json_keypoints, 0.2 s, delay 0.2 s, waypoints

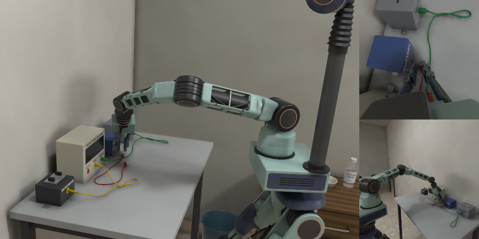R 623 -285 47, 7 -48 -87, -99 -15 0, 17. Base. Camera 451 1368 727, -4 -95 -31, -100 3 6
{"arm": {"points": [614.3, -227.2, 151.9, 641.2, -282.0, 47.0, 604.6, -287.8, 47.1]}, "base": [0.0, 0.0, 0.000]}

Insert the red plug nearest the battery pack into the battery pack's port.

{"arm": {"points": [614.2, -228.7, 148.9, 641.5, -283.4, 44.0, 604.9, -289.2, 44.1]}, "base": [0.3, -0.8, 0.000]}
